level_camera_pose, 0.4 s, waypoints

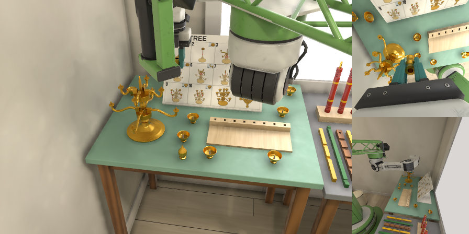R -15 494 994, 1 100 0, 98 -1 -22, 22. Base. Camera 765, -2 59 81, 100 4 0
R496623499501600500598499478022 B500500500

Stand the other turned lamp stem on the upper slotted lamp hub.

R465614491501600500598499478000
